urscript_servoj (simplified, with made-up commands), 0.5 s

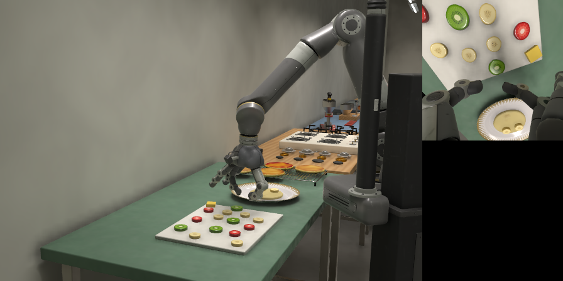R joints -44 16 27 123 -28 48 44, 233 406 57, 6 2 -100, 90 42 6, 37, tips 0 -31 158, 30 124 157, 0 29 161, -30 123 159. Torso joints 666. Base. Camera -1220 970 510, 94 -29 -17, -29 -96 1
servoj([-0.7696, 0.2765, 0.4725, 2.1514, -0.4823, 0.8335, 0.7643])
rq_move(193)
set_thumb([0.000, -0.031, 0.158])
set_index([0.030, 0.124, 0.157])
set_middle([0.000, 0.029, 0.161])
set_ring([-0.030, 0.123, 0.159])
set_torso([0.666])
set_base([0.000, 0.000, 0.0000])

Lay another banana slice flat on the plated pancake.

servoj([-0.9720, 0.4372, 0.5162, 1.9367, -0.5885, 0.9504, 0.8205])
set_middle([0.000, 0.029, 0.160])
set_ring([-0.030, 0.126, 0.156])
set_base([0.000, 0.000, -0.0001])
